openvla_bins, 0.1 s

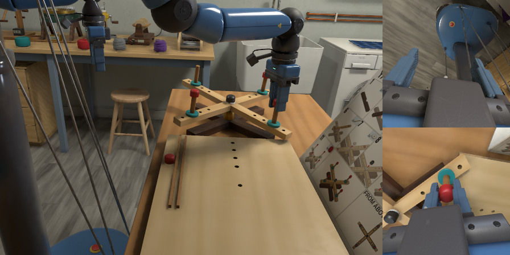R 244 -64 910, -1 91 42, 31 41 -86, 24. L -307 -209 1053, -3 91 42, 39 40 -83, 94. Base. Camera 438, 3 -91 -42

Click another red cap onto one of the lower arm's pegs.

128 125 127 128 128 128 0 128 128 128 128 128 128 255 128 128 128
